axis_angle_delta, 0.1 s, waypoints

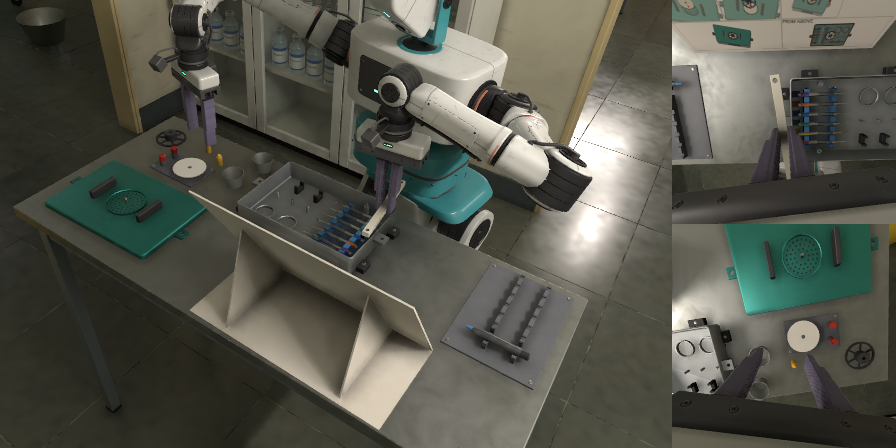R 456 -293 986, 0 0 -100, -12 -99 0, 70. L 344 163 990, -1 1 -100, 30 -95 -1, 13. Base. Camera 1078 686 1714, -56 -50 -66, -70 72 5

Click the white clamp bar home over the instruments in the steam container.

right position: 0.0 0.0 0.0; rotation: 0.75 0.27 0.61 0.4
left position: 0.6 -5.0 0.0; rotation: -0.23 -0.12 -0.97 2.0; gripper: 0.0
base: 0.0 0.0 0.0
